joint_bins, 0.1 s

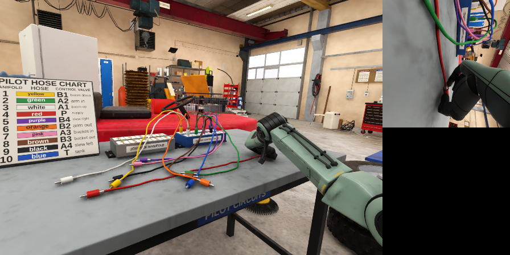R joints 25 -5 118 -32 -59 -29, 473 -329 856, -13 -78 -61, 98 -18 3, 11, tips 22 35 129, 23 78 131, 8 52 89, -13 48 80. Torso joints 610. Camera 133 435 1100, 71 -68 -18, -69 -73 4

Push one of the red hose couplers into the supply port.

128 128 127 128 129 128 25 128 129 128 128 128 128 128 128 128 128 128 128 128
